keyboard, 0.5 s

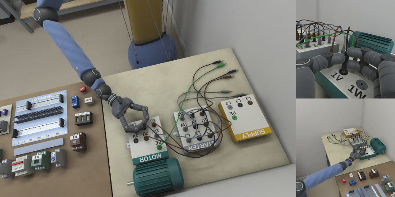R -86 757 193, 76 3 -65, -65 -10 -76, 2, tips 0 -13 159, 15 12 160, -15 13 161. Camera 846, -8 92 39, 100 9 0

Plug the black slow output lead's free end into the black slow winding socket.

> a1 f14 w1 x2 middle 0 -1 -1
